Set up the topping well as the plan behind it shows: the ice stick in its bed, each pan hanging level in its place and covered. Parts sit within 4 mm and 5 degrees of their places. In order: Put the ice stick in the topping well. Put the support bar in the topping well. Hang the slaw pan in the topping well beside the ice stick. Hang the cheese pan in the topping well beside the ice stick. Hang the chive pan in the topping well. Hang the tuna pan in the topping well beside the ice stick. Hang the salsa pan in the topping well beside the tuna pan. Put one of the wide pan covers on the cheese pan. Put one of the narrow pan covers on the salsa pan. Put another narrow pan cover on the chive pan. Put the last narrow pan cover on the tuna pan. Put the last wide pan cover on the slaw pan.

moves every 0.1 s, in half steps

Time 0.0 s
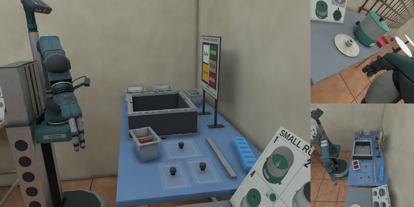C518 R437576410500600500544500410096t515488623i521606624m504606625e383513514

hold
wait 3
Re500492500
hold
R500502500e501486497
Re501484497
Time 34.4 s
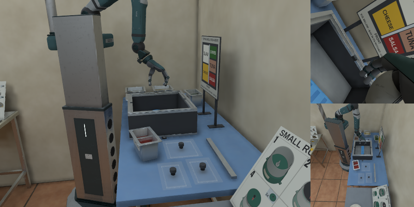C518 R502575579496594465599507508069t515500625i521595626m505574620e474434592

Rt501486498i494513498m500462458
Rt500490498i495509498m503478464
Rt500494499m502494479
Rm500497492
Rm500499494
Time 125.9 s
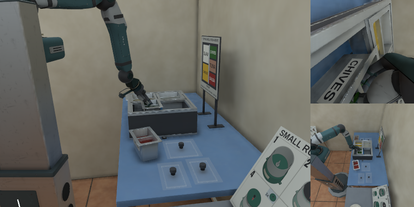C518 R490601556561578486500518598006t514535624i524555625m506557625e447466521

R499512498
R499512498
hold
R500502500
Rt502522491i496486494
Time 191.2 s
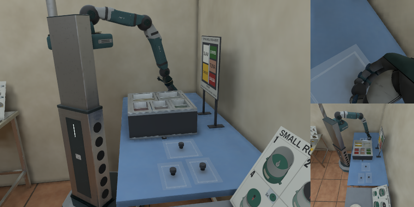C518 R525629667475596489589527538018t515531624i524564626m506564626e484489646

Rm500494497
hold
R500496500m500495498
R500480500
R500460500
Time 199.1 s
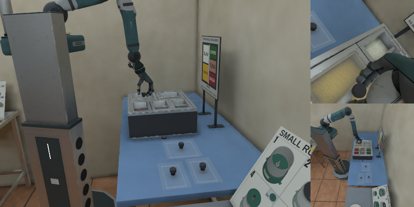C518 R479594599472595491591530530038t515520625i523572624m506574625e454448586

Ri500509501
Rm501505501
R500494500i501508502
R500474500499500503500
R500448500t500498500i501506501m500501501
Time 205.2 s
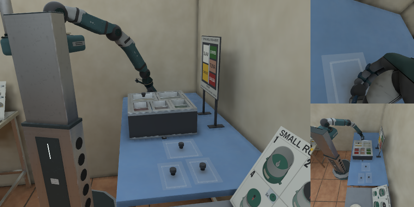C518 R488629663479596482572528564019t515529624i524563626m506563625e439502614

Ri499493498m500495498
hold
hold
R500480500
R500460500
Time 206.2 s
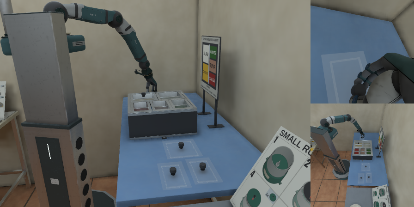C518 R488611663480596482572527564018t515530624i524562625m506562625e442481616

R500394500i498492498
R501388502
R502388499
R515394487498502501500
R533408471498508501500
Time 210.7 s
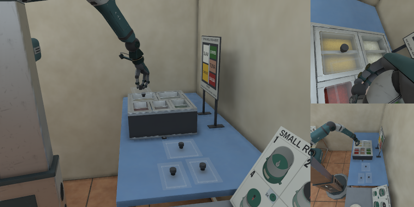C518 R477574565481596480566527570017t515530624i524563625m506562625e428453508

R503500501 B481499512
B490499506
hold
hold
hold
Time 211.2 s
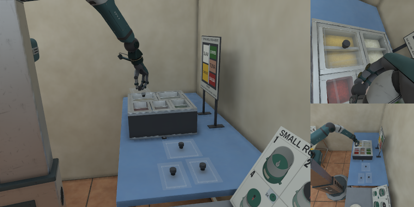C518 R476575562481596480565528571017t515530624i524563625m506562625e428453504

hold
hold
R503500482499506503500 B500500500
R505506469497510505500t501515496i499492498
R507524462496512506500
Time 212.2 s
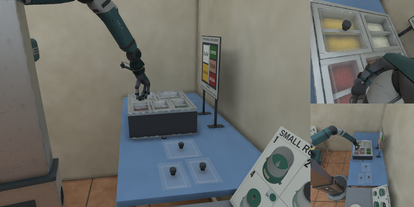C518 R477588554475594479569533564017t515530624i524562625m506562625e432461503

R500522500
hold
hold
hold
hold
R502504499502504499500
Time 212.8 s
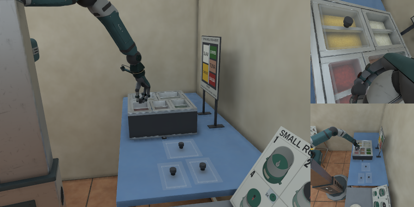C518 R477590554475595479569533564017t515530624i524562625m506562625e432464503

R502512499502506499500
R501516497
R502516499
R500510500500500500500
hold
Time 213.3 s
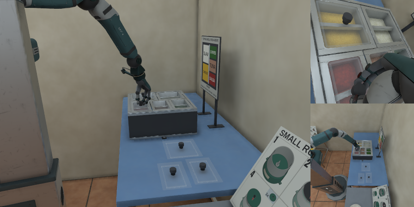C518 R477594553474595480571532563017t515530624i524562625m506562625e433467503

hold
R500500500
Rt502511496i499494498m499495498
Rt501504499i500498499m500498499
Rt500499500i500501500m500501500
Rt500497500i500504500m501504500
Rt500495500i500506500m500505500
Rt500489500i500513500m500512500
Rt500492500i500514500m500509500
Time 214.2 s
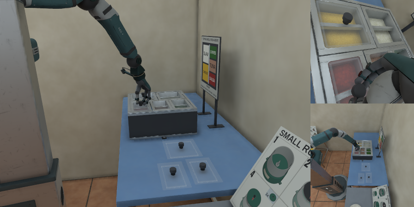C518 R477594554475595481571532563028t515524624i524567625m506568625e433467503

Ri499513500
Ri499511501m500504501
Rm500503501
R499502498
R499490498i501507501
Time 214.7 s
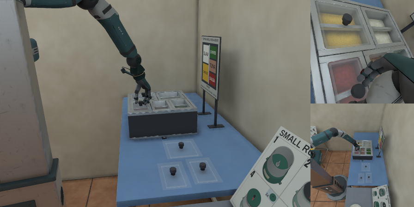C518 R477593554475595481571531563041t515519624i523576625m506575625e433466503

R500472500t501498500i501508500m500504500
R500450500i501501500m500501500
R499436496i500496500
R495432485i500494500
R490436470501500497500m500499500
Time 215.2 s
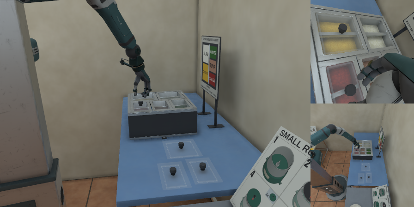C518 R477580552475595481571532563045t515517624i524578625m506577626e431454501

R483456453501498496500
R479482442501496496500
R481496447501498496500
R485500461501498496500
R491502480
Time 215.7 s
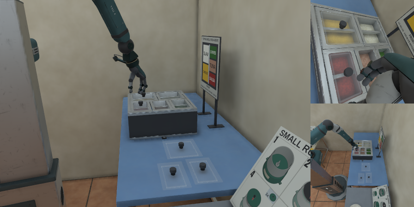C518 R472575540480596482571527565044t515517624i524577625m506576625e430442496

R498500492
hold
hold
hold
hold
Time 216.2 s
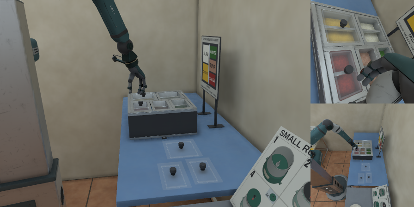C518 R472575539480596482571527565044t515517624i524577625m506576625e430441496

B497500496
B489500485
B477501469
R504498492 B465502452
R504498492 B455502440
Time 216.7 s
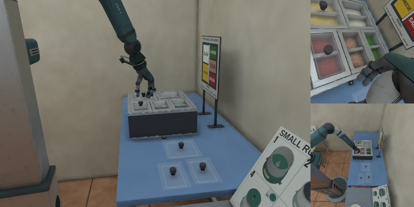C518 R486575517478596484578527557044t515517624i524577625m506576625e437442482

B449503433
B446504428
R500500500500502500500 B446504428
R499500498 B450503435
R498500501500500500500 B456502444
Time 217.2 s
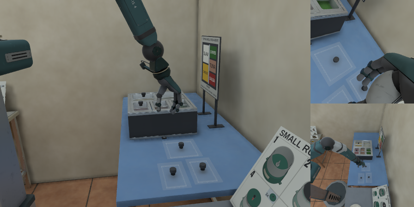C518 R509575460474596490589527535044t515517624i524577625m506576625e453442438

B465502455
B477501470
B490501487
R500500506
hold
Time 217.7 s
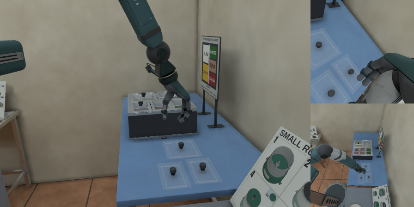C518 R513575443474596492592527529044t515517624i524577625m506576625e456442421

hold
hold
R499500498
hold
hold
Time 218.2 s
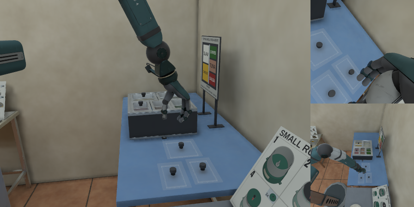C518 R513575443474596492592527529044t515517624i524577625m506576625e456442421

hold
hold
R499522503 B500500500
R497546505500498500500
R499572504
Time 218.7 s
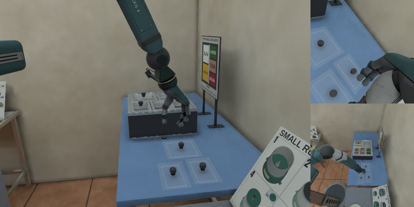C518 R512581444474596492591528530044t515517624i524577625m506576625e458445422

R501592502
R498604501
R498606501
R498602501
R499592498
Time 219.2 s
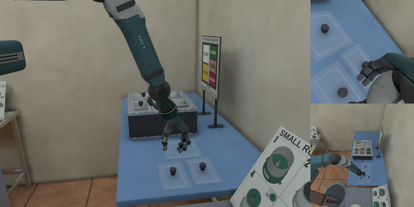C518 R512608444473596491591528530044t515517624i524577625m506576625e463468424

R499574498
R500554500
R500530500
hold
hold
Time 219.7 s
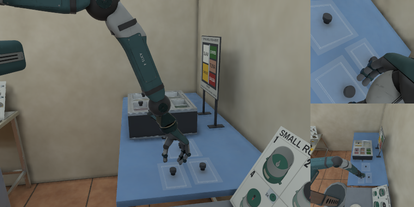C518 R512618444474596492591528530044t515517624i524577625m506576625e463481424

hold
hold
R501514502
R501528502
R500536500
R498538501
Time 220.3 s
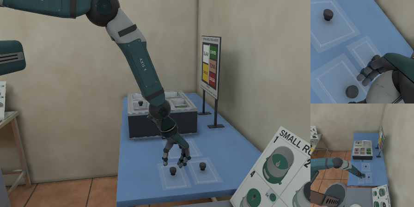C518 R512623444474596492591528530044t515517624i524577625m506576625e463486424

R498536501
R500530500
R500518500
hold
hold
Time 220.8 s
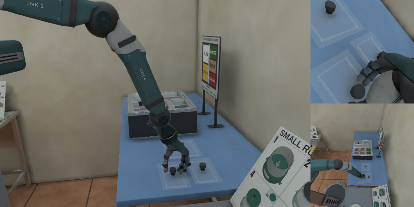C518 R512629444474596492592527530044t515517624i524576625m506576625e462492424

Rt500504500i500496500m500495500
hold
Rt500504500i500496500m500495500
Rt500504500i500496500m500495500
R500500500t500504500i500496500m500495500
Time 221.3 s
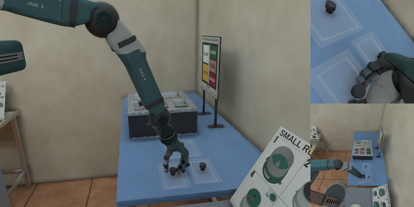C518 R512629444474596492592527530033t516522624i524570625m506569625e462492424

Rt500504500i500496500m500495500
Rt499504500i500496500m500495500
Rt499504500i500496500m500495500
Rt500504500i500496500m500495500
Rt500504500i500496500m500494500
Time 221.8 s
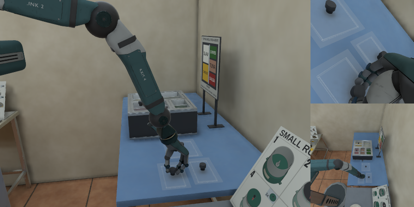C518 R512629444474596492591527530022t515526625i524564625m506563626e462492424

Rt500499500i500496500m500500499
Ri500498500
Rt501508498m500496498
Rt501515497i499497499m500492498
Rt501512498i500498499m500494499
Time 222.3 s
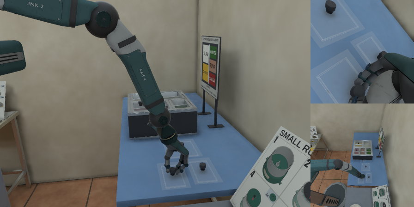C518 R512629444474596492592527530020t515528624i524563625m507562626e462492424

Rt501511498i499496499m499494498
Rt501511497m499493497
hold
Rt500512497i499495498
R500496500
R500482500m500492497
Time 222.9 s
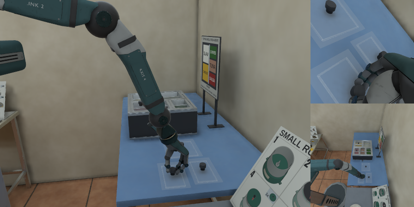C518 R512629444474596492591527530019t515528624i523563625m506562625e462492424

R500464500t501513497
R500452500
R500448500
R500440500t500515496i499494499
R502428499i499494498m500491496
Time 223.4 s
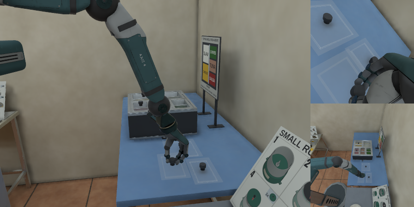C518 R512617444474596492592527530019t516528624i523563625m506562625e463479424

R502414499
R500402500
R501396502
R501396502
R498402501
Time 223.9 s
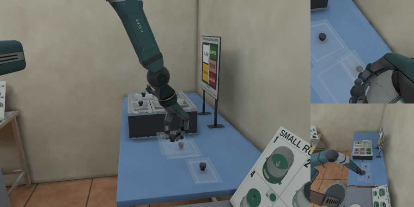C518 R512591444475596492592527530019t515528624i523563625m507562625e461455423

R500412500
R500430500
R500450500
R500472500
hold
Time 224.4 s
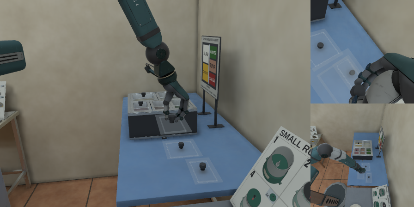C518 R512575444474596492592527530019t515528624i523563625m507562625e456442422

hold
hold
B502500500
B510500501
B521500503
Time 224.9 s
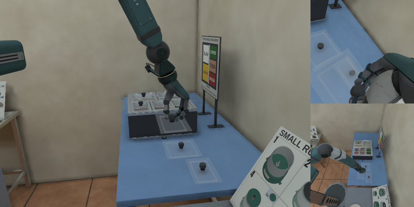C518 R512575445474596492591527530019t515528624i523563625m507562625e456442423

B532500504
B541500505
B550500506
B557500507
B563500508
